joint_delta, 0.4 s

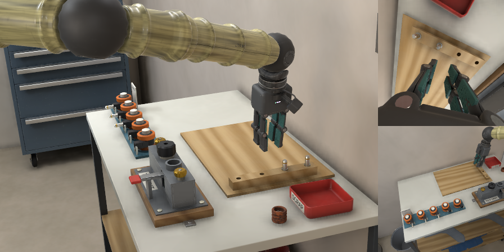R joints 89 45 72 73 -75 -66 109, 887 -340 104, 2 20 -98, -100 -8 -4, 29. Torso joints 812. Camera 311 -1546 686, 28 88 -38, 95 -32 -6

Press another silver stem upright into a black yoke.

R446505562369639472390500 T498
